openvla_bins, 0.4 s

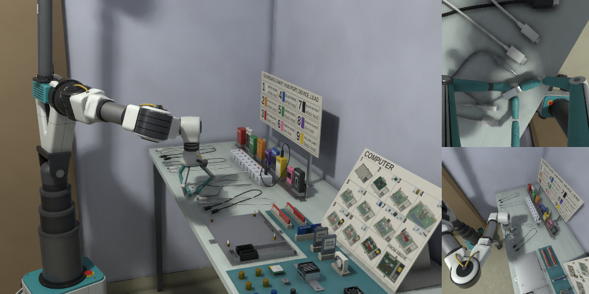R -113 202 2005, -1 95 31, -98 4 -17, 23, tips 0 -17 167, 15 9 167, -16 9 167. Base. Camera 796, 1 -95 -31

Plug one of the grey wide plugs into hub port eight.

128 128 128 128 128 128 4 128 130 128 125 127 128 131 127 128 128 128 128
